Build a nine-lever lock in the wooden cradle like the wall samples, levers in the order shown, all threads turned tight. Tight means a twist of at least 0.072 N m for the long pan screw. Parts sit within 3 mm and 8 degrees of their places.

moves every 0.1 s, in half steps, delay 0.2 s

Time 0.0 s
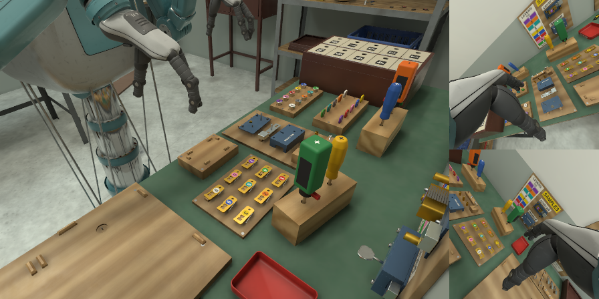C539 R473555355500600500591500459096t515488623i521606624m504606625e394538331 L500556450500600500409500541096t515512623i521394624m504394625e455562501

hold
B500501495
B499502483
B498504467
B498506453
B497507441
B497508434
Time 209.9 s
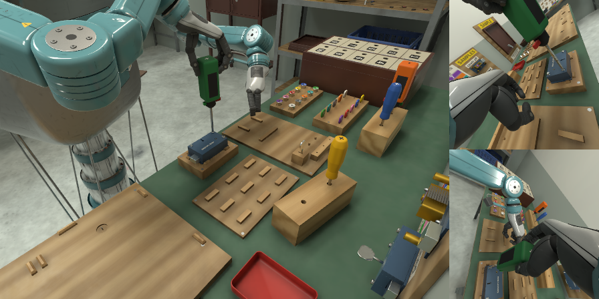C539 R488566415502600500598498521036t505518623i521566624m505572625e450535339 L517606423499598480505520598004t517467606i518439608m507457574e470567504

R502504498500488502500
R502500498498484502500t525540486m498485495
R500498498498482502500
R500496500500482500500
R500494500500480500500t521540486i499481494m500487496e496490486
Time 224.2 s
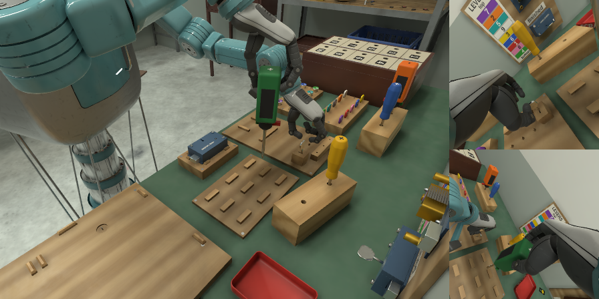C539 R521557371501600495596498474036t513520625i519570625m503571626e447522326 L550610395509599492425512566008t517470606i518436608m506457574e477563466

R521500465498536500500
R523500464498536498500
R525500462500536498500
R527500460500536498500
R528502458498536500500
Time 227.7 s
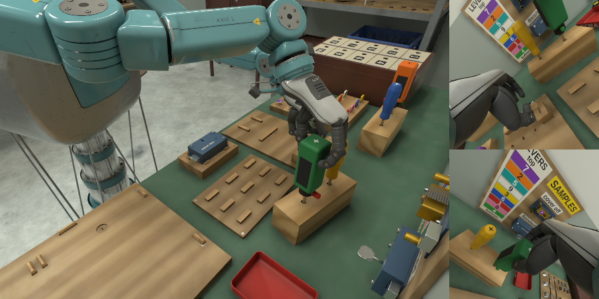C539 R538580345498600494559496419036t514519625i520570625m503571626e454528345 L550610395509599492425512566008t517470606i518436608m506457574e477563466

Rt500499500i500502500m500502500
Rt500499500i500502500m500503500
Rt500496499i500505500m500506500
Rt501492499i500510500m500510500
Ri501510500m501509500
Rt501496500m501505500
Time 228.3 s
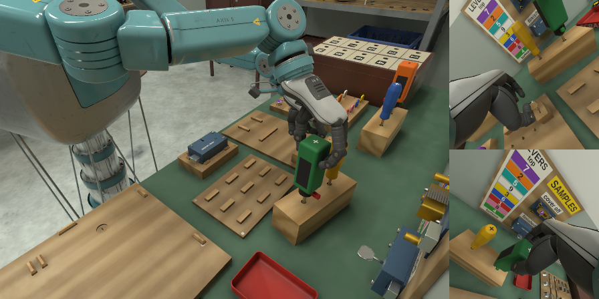C539 R538580345498600494559496419044t514516625i520574626m503575626e454528345 L550610395509599492425512566008t517470606i518436608m506457574e477563466

hold
Rt500501501
Rt500501500
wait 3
L498512500
L498522502
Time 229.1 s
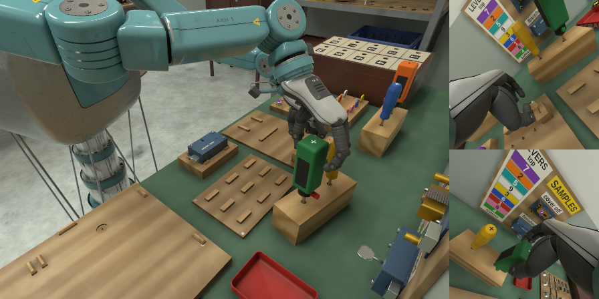C539 R538580345498600494559496419059t515510624i521584626m504584626e454528345 L550610395509599492425512566008t517470606i518436608m506457574e477563466

L498526502
L500522500
hold
hold
L500500500
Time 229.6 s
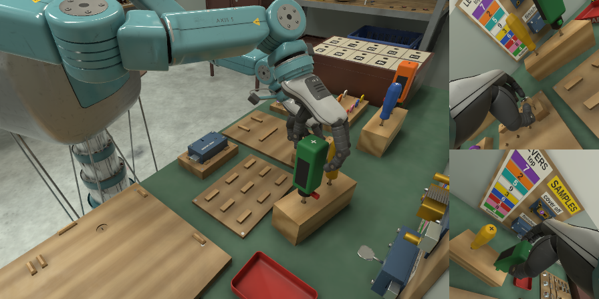C539 R538580345498600494559496419059t515510624i521584626m504584626e454528345 L549615395509599492425512566008t517470606i518436608m506457574e476564466

Lt500495500i500505500
hold
Li500505500
Li501505500
Lt500499500i501505500
Lt500499500i501505500
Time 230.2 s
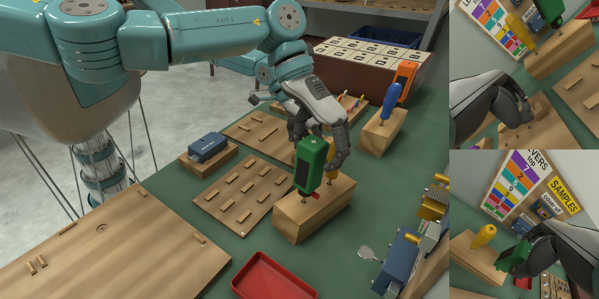C539 R538580345498600494559496419059t515510624i521584626m504584626e454528345 L549615395509599492425512566001t517465606i518441608m507457574e476564465

Lt500498500i500505500
Lt500497500
Lt500497500
Lt500500499i500502498
Lt501498498i501504497m500500498
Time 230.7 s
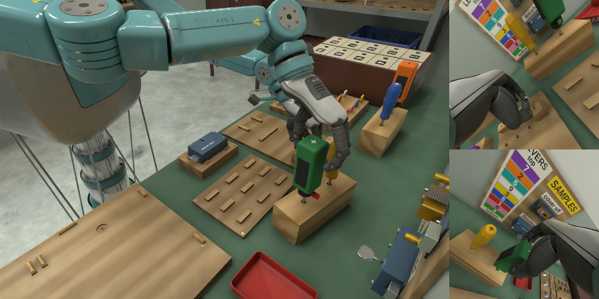C539 R538580345498600494559496419059t515510624i521584626m504584626e454528345 L549615395509599492425512566000t517463607i519447609m507457574e476564465

Lt501496497i501506496m500500497
Li501505497m500500497
Lt500495497i501505497m500500497
Lm500500497
Lm500500497
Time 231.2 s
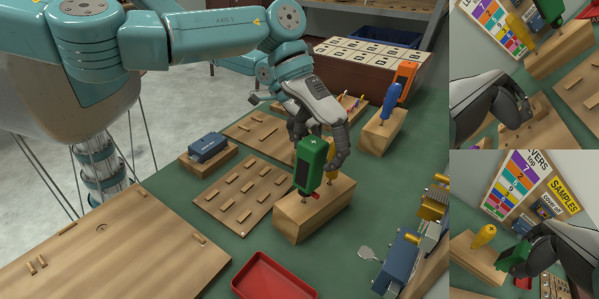C539 R538580345498600494559496419059t515510624i521584626m504584626e454528345 L549615395509599492425512566000t518463606i519448607m507457571e476564465

Lm500500497
R500498500 L500498500
R500484500 L500488500m500500497
R498466500 L500476500
R494452503 L500470500
R489450508 L498468500m500499498
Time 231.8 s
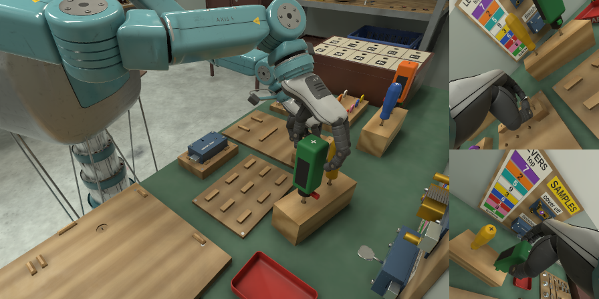C539 R538579345498600494559496419059t515510624i521584626m504584626e454527345 L549615395509599492425512566000t518463606i519448607m507457566e476564466

R473456524 L498468500
R455468539 L496468503
R450482543 L484462504
R455492539 L464458505500498502500
R466498529e499498490 L437462509
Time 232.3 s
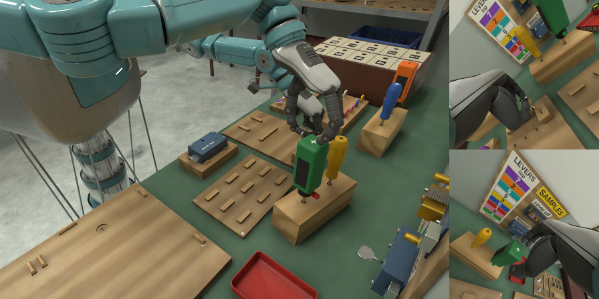C539 R533567350499600494559496419059t515510624i521584626m504584626e453524340 L549606395509599492425512566000t517463606i519448608m507456563e477563468

R478500519 L411472512502498502500
R489500510 L397482512502498502500
L393490513502496502500e461536540
L393496513500496502500
R500500500 L393500513500496502500
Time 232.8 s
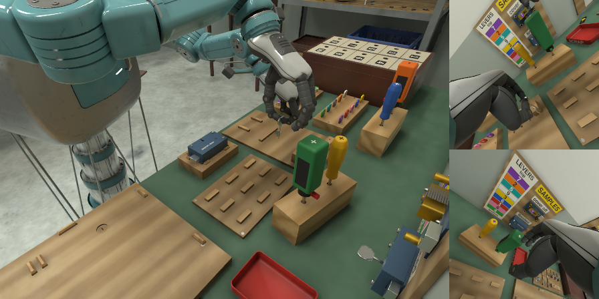C539 R525566356498600494559496419059t515510624i521584626m504584626e452524336 L531598398509599493424511564000t517463606i519448608m507456563e471571476

L393502515502496502500
L393504513502496502500
L395504513
L399506512500498502500
L413508512
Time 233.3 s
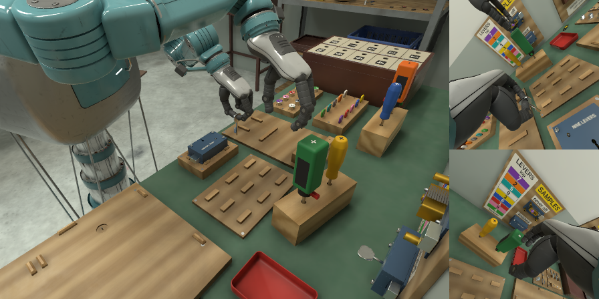C539 R525566357498600494559496419059t515510624i521584626m504584626e452524336 L503597402509599494422511561000t517463606i519448608m507456563e459579484

L431510510502498502500
L458516506
L482518501
L496514501
L500506500
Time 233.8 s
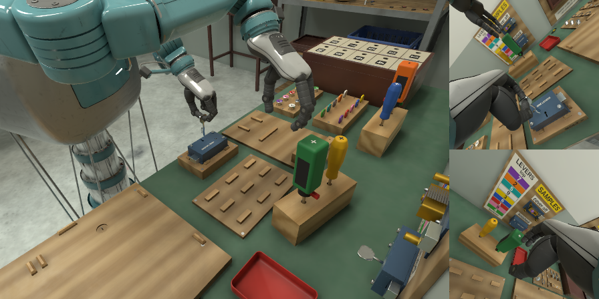C539 R525566356498600494559496419059t515510624i521584626m504584626e452524336 L483599405508600495420510560000t517463606i519448608m507456563e448585488

hold
hold
hold
L500506498498502498500
L498512498495502497500
L498514500497502496500
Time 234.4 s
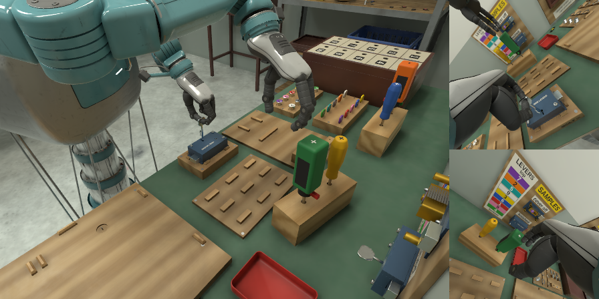C539 R525566356498600494559496419059t515510624i521584626m504584626e452524336 L482601405508600495421509560000t517463606i519448608m507456563e447585488

L498510500
hold
L500502500
hold
hold
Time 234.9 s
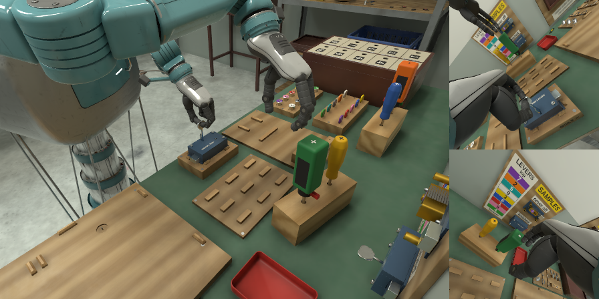C539 R525566356498600494559496419059t515510624i521584626m504584626e452524336 L482604405510599493422512561000t517463606i519448608m507456563e446585490

hold
L502506500
L500510500
L500508500
hold
hold
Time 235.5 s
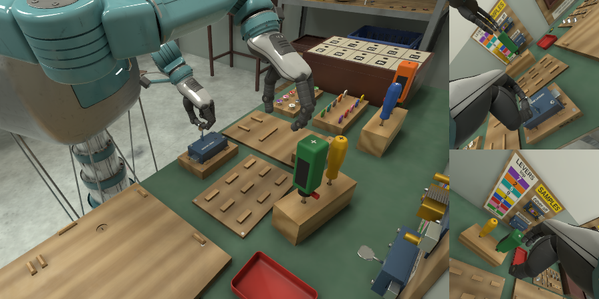C539 R525566356498600494559496419059t515510624i521584626m504584626e452524336 L482605405510599493422512561000t517463606i519448608m507456563e446585491

hold
L500510500
L500520500
L500524500e497498508
L500520500e499498508
L500512500e499500504
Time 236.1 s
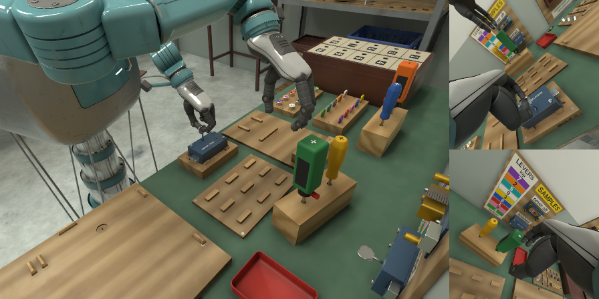C539 R525566356498600494559496419059t515510624i521584626m504584626e452524336 L482608405510599493422512561000t517463606i519448608m507456563e445585491

Le498502502
hold
hold
Lt501497499i501503499
Lt500500499i500501500
Lt500501500i500499500
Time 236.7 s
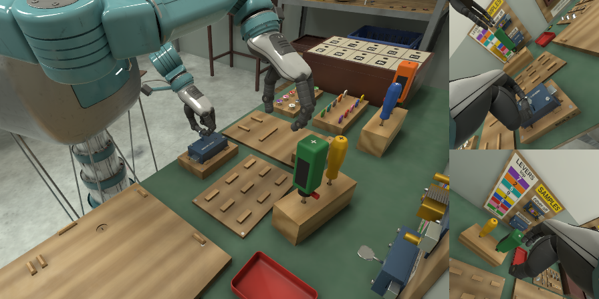C539 R525566356498600494559496419059t515510624i521584626m504584626e452524336 L482610405510599493422512561000t517463606i519448608m507456563e445585492

Lt500502500i500498500
Lt500503501i500497500
Lt500504501i499497499
Lt500506500i498491500m500501504
Lt500504500m500501507
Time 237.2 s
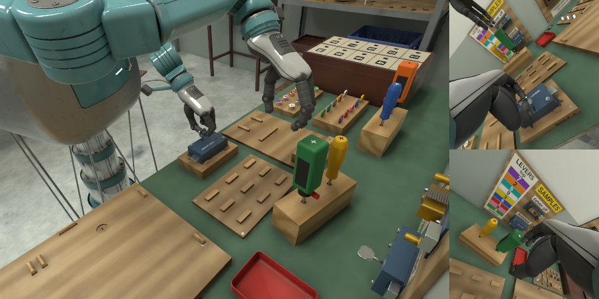C539 R525566356498600494559496419059t515510624i521584626m504584626e452524336 L482610405510599493422512561000t517465606i519446608m507456563e445585492

Lt500501500m500501507
Li500497500m499500506
Li500499500m499500504
hold
Lm500500502
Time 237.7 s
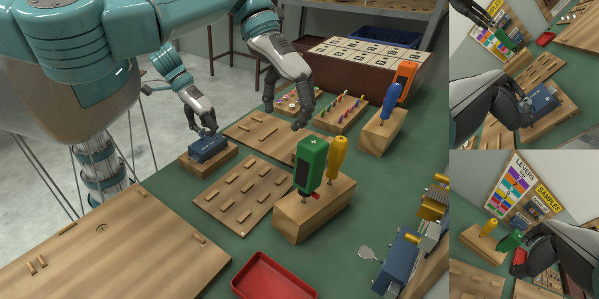C539 R525566356498600494559496419059t515510624i521584626m504584626e452524336 L482610405510599493422512561008t517470606i518437608m507457571e445585492

hold
hold
hold
L500486500
L500470500t500503500i499497500
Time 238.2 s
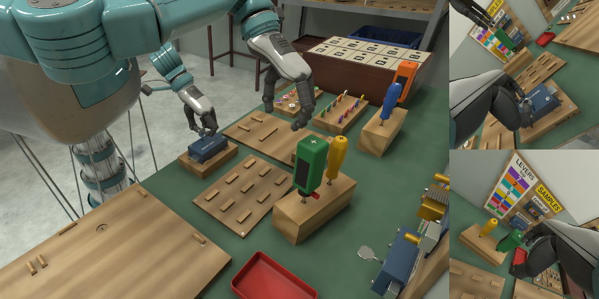C539 R525566356498600494559496419059t515510624i521584626m504584626e452524336 L482610405510599493422512561008t517470606i518437608m506457574e445585492

L505454503500502502500t500508501i499492500
L512446511503502504500t499513502i498487500
L530440524507504507500i499489499
L544444538510508511500t498507500
L548458544508508511500
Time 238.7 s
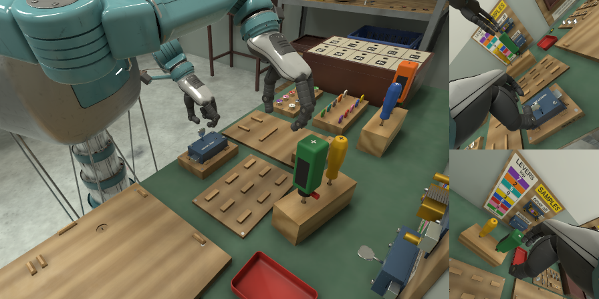C539 R525566356498600494559496419059t515510624i521584626m504584626e452524336 L483601406509599493422511562019t517477607i517429608m506457574e448584490

L544472542505506509500t500501499i500499500
L533484532505504505500
L523492521
L512496511
hold
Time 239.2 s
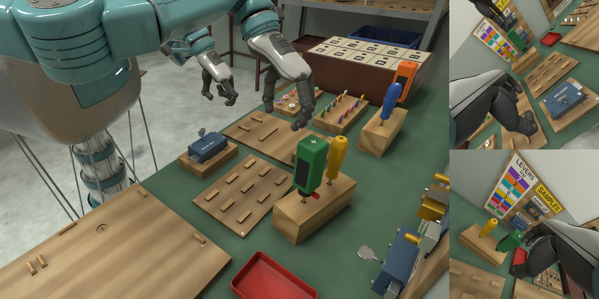C539 R525566357498600494559496419059t515510624i521584626m504584626e452524336 L494591416500600499425501566029t516484607i516422607m506457574e459579493

hold
hold
hold
hold
hold
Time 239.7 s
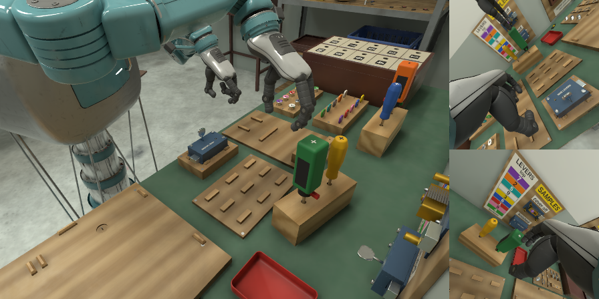C539 R525566356498600494559496419059t515510624i521584626m504584626e452524336 L495591417500600500425500566029t516484607i516422607m506457574e459578494

hold
hold
hold
hold
hold
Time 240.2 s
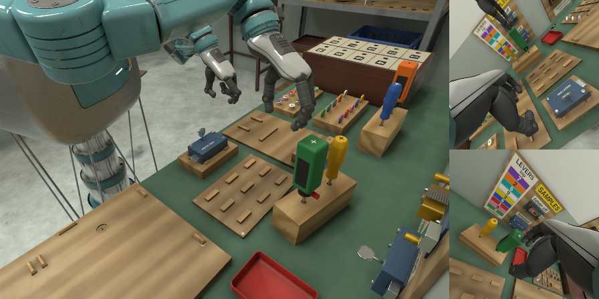C539 R525566356498600494559496419059t515510624i521584626m504584626e452524336 L495591417500600500425500566029t516484607i516422607m506457574e459578494

done
